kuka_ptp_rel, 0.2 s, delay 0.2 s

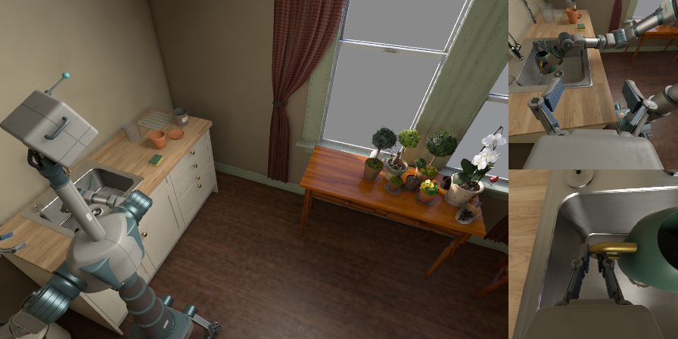R joints 37 23 -25 74 -149 52 13, 707 -246 187, 72 17 -67, 12 -98 -13, 12. L joints 48 33 -29 99 -66 80 -49, 470 63 450, -15 -94 -32, -99 15 1, 96. Torso joints 456. Base. Camera -763 330 1515, 27 -67 -69, -93 -36 -1

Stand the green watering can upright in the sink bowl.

R: PTP_REL {A1 0.00, A2 -1.60, A3 -0.90, A4 -5.34, A5 -1.01, A6 -4.47, A7 -1.00}
R: GRIP(0.2)
